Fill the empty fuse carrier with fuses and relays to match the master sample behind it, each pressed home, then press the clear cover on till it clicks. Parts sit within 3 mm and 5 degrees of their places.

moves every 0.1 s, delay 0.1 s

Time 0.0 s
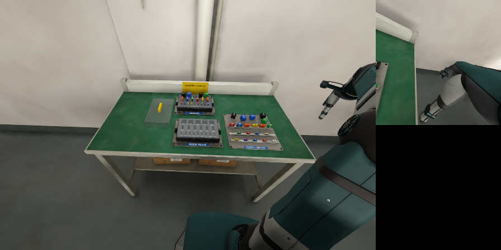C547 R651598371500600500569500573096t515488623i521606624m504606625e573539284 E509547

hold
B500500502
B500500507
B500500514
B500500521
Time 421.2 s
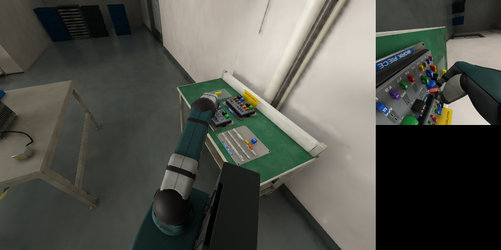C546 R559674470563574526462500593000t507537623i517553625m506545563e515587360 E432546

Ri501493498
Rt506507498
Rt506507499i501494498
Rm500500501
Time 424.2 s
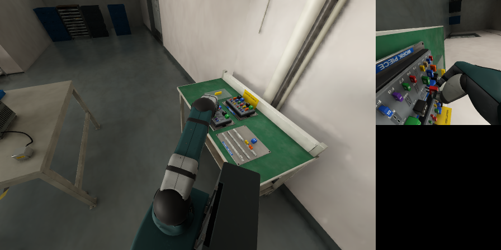C546 R559677469564571531464492593000t511535624i517555626m506544568e515588360 E432546

R501510497509502499500
R501506497506501500500
R500503498
R500501500501500500500
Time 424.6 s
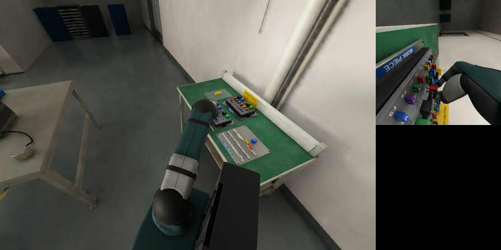C546 R560680468565566538466481592000t511535624i517555626m506544568e515589360 E432546

hold
hold
hold
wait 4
R499502500
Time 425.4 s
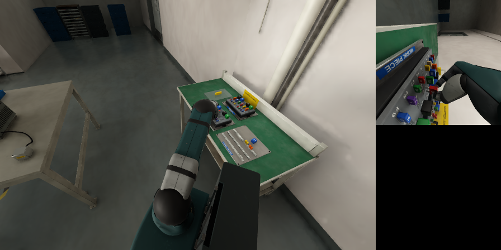C546 R560680468565566538466480592000t511535624i517555626m506544568e516590360 E432546

R499503500501500499500
R499503500
R499502500500500500500
R500502500
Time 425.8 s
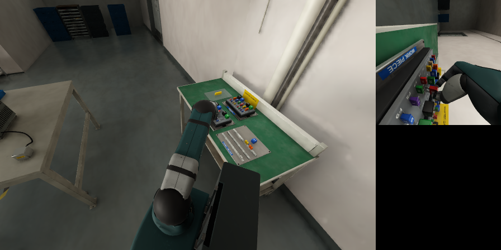C546 R559682468565566539466480592000t511535624i517555626m506544568e515590361 E432546

R500502500
R500502500
R500502499
R500503499
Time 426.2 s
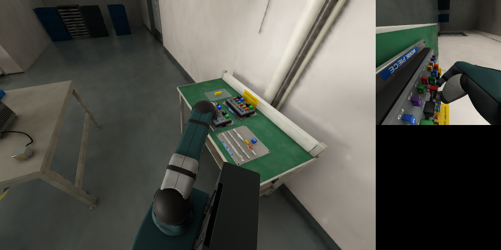C546 R559682468565565539466480592000t511535624i517555626m506544568e516591361 E432546

R500503500
hold
hold
hold
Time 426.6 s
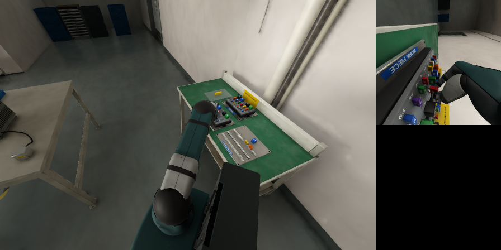C546 R559682468565565539466480592000t511535624i516555626m506544568e516591361 E432546

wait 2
R500501500
R500499500
R500498499
R500498499
hold
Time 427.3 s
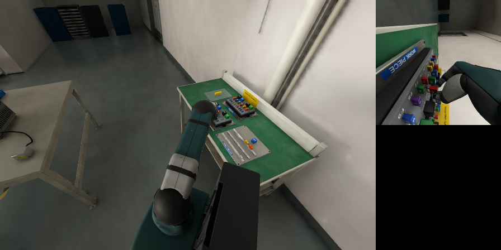C546 R559682468565566538466480592000t511535624i517555626m506544568e515590361 E432546

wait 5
R500500499
hold
R500501500
R500502500
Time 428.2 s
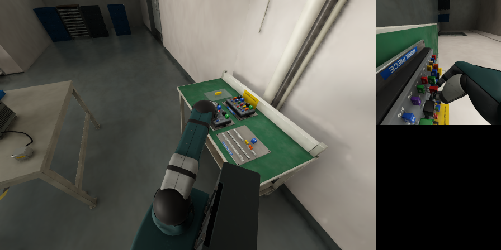C546 R559682468565566538466480592000t511535624i517555626m506544568e516590361 E432546

R500502500
R500502500
R500503500
hold
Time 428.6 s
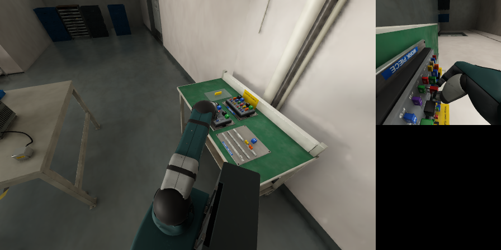C546 R559682468565565539466480592000t511535624i517555626m506544568e516591361 E432546

hold
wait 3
R500499500
R500497500
hold
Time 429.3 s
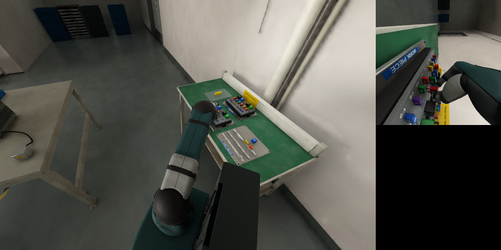C546 R559682468565566538466480592000t511535624i517555626m506544568e516590361 E432546

hold
hold
R500499500500500501500
hold
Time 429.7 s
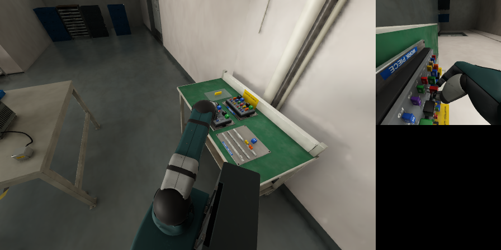C546 R559682468565566538466480592000t511535624i517555626m506544568e515590361 E432546

hold
hold
R501500500500500501500
hold
R500500500499500501500
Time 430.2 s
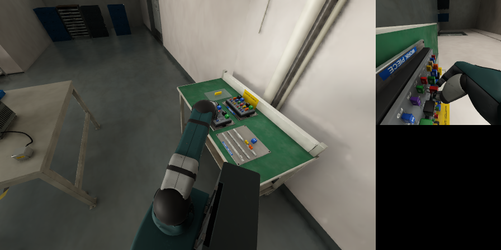C546 R559682468564567538467480592000t511535624i517555626m506544568e516590361 E432546

R500499501499501502500
R501499501499501503500
R501499500498501503500
R501499500498501503500
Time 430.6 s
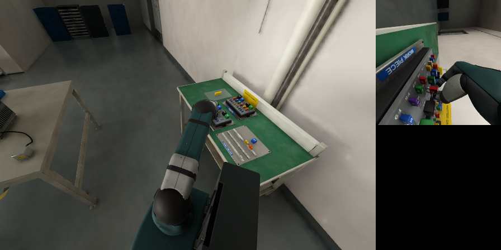C546 R560682468562570535469481593000t511535624i517555626m506544568e516590360 E432546

R501499501499501502500
hold
R500500500500500501500
hold
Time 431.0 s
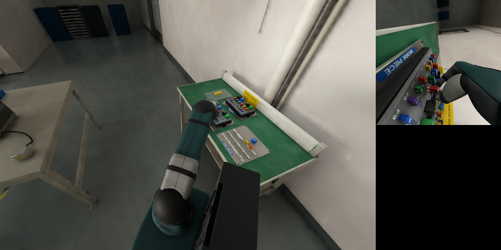C546 R560682468561572534470481594000t511535624i517555626m506544568e516590360 E432546

R500499500
R500499500500500501500
hold
hold
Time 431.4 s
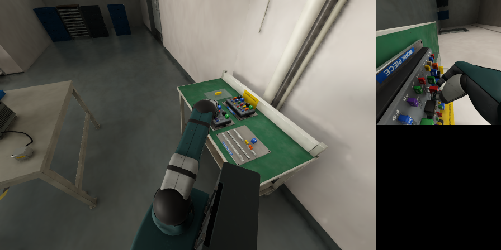C546 R560681468561572534471481594000t511535624i517555626m506544568e516590360 E432546

R500500500500500500500
hold
hold
hold
R500500500500500501500
hold
hold
hold
R500500500500500500500
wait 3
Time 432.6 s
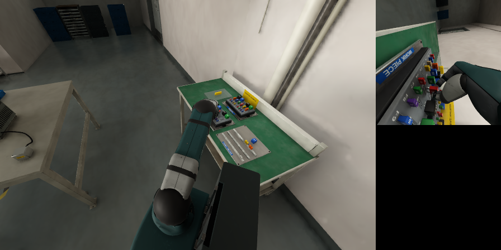C546 R560681468560573533471481594000t511535624i517555626m506544568e516590360 E432546

hold
hold
R500500499
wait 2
R501501500
R500502500
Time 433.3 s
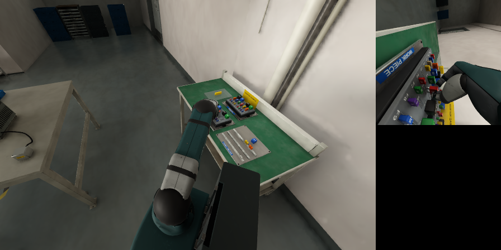C546 R560682468560573533471481594000t511535624i517555626m506544568e516590360 E432546

R500502500
R500502500
R500502500
R500502499
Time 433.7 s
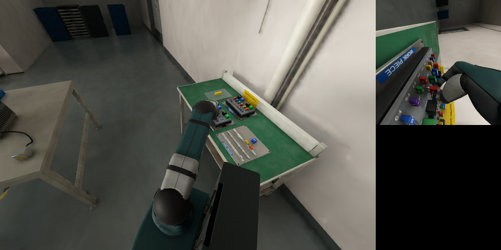C546 R560682468560573533471481594000t511535624i517555626m506544568e516591361 E432546

hold
R500502500
hold
hold
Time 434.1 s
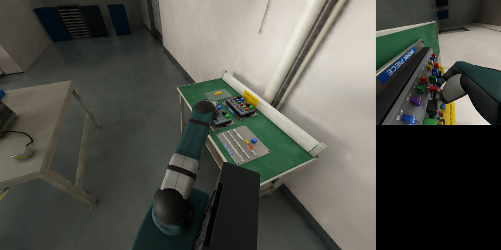C546 R560683468560572533471481594000t511535624i517555626m506544568e516591361 E432546

hold
Rt501511497i502491497
R500502500t501517494i503484493m500500499
R500503500t501520493i503481492m500500497
R500504500
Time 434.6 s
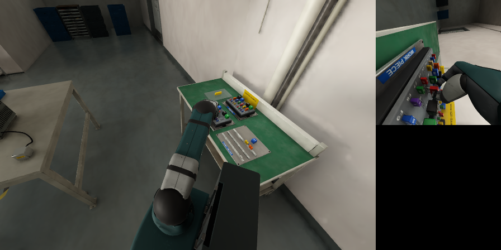C546 R560683468560572534471480594000t510537624i518554626m506544568e516591361 E432546

R500505499i502480491m500500497
R500504499i504479491m500501497
Rt503517494
hold
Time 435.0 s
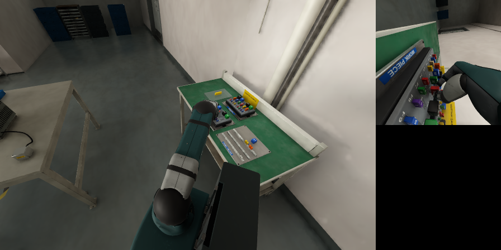C546 R560683468560572534471480594000t508538623i516555626m506545564e516592361 E432546

hold
Rt502517494i504478491
hold
hold
R501502500t501508497i502489496
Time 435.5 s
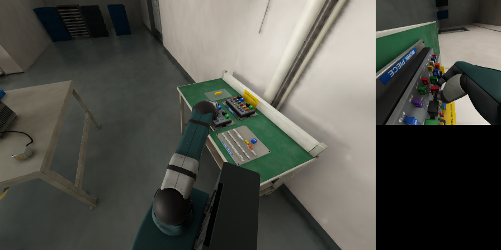C546 R560683468560572534471480594000t508539623i516555626m506545563e516592361 E432546

R500501500t500499500i499500500
R500500500t500497500i499502500
R500500500499500500500t500496500i499504499
Rt502492500i499509499m500500502
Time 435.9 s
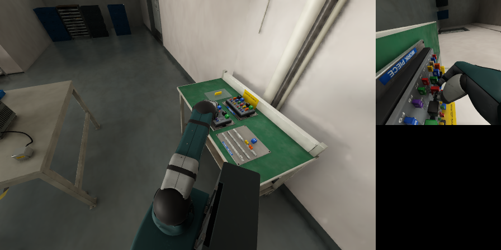C546 R560683468560573533471481594000t508536623i516557627m506545563e516591361 E432546

R501500500499499499500t505492501i499509499m500500504
R500500500498499499500t506496501i500506500m500499507
R500499500497499499500i500501500m500499504
R500498501495498498500t503501500m500498505
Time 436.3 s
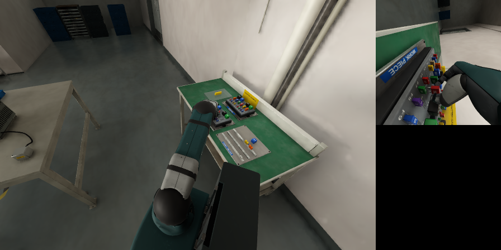C546 R560684468560573532470483594010t513529624i515565625m506544568e516591361 E432546

R500497500492497497500m500500505
R500497500492496497500i500499500
R500498500493497497500m500500502
R500499500495498498500m500500501
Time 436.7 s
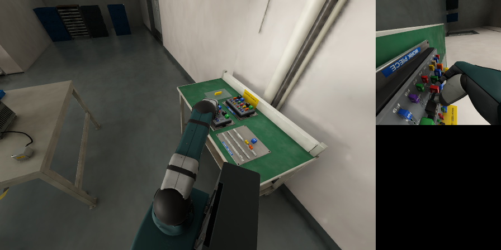C546 R560683468562573527465495594009t515530624i515564626m507544573e516591361 E432546

R500499500497499499500
R501499500498499499500
hold
R500500500499500500500
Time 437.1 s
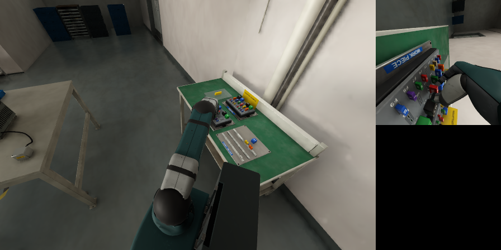C546 R560682468563574525463500593008t515530624i515564626m507543574e516591361 E432546

hold
hold
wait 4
Rt500504500i500495500
hold
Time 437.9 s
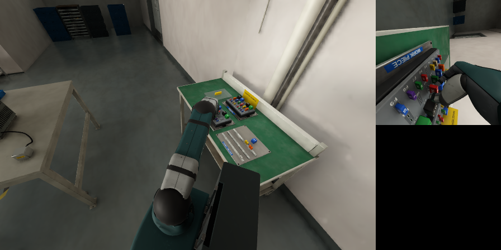C546 R560682468563574525463500593008t515531624i515563626m507543574e516591361 E432546

Ri500494500
Rt501504500i501494500
Ri501494500
Rt500503501i501494500
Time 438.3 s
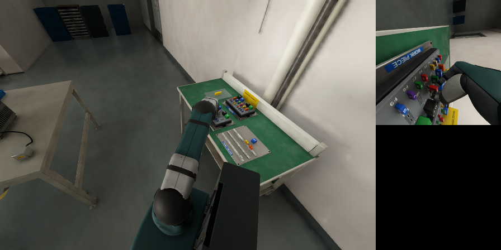C546 R560682468563574525463500593000t515535624i516557626m507543574e516591361 E432546

Rt500502499i500496498
Rt500507498i501492497m500500498
Rt501512495i502488494m500500497
Rt501513495i502488495
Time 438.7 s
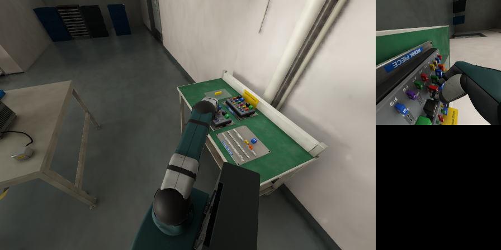C546 R560682468563574525463500593000t515535624i516555626m507544572e516591361 E432546

Rt501514495i502487495m500500497
Rt501513496m500500497
Rm500500497
Rm500500497
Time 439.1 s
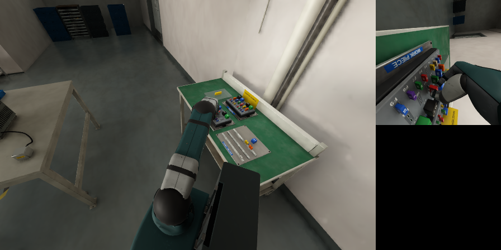C546 R560682468563574525463500593000t515536624i516555626m507544568e516591361 E432546

hold
R500501500t502521492i504477490m500500497
R500503499t504533484i507467481
R500505499t505535482i508464479m500500497
R501507499499500500500t505535481i507464478m500501498
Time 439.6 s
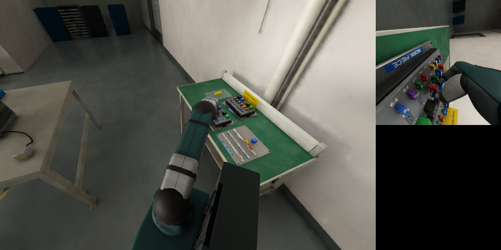C546 R560683468563574525463500593000t515537624i516554626m507544565e516592361 E432546

R501508499m500501498
R501507499t506534482
R501509499
R501510498
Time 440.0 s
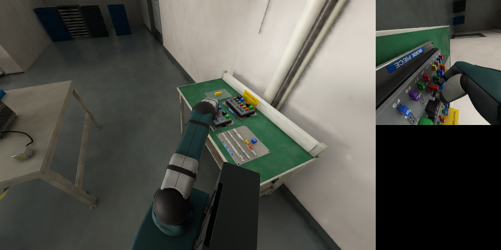C546 R560684469563574525463500593000t514538623i516555626m507545563e516593362 E432546

R501512498
R502513498
R502513498
hold
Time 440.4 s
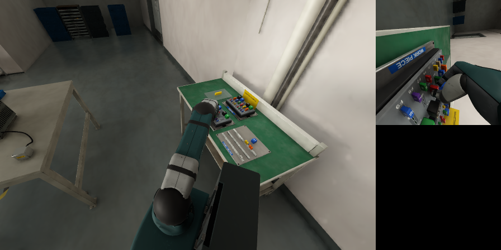C546 R560685469563573526463500593000t514538623i516555626m507545563e516594362 E432546

hold
hold
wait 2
R501505499t503518493i504480491
R500500500t499500500i500499500
